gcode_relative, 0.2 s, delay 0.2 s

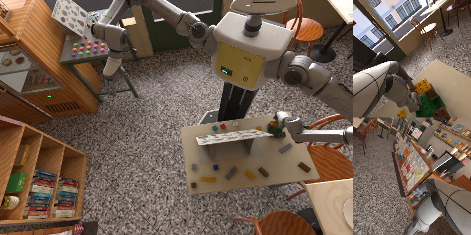R 503 -439 556, 0 0 -100, 100 0 0, 104, tips 9 -10 133, 25 112 135, 6 113 135, -11 113 131. L -1 333 84, 0 0 -100, 83 56 0, 6, tips 17 -35 122, 18 -65 124, 7 -48 70, -11 -46 62. Base. Camera 760 184 1268, -32 -34 -88, -57 81 -11

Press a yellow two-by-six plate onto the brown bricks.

T2 G91 G1 X-0.2 Y1.3 Z-8.0 A0.3 B0.0 C-0.2 S0.0
T2 M100 (middle) 0.0 0.4 1.2
T2 M100 (ring) 0.0 1.0 0.6
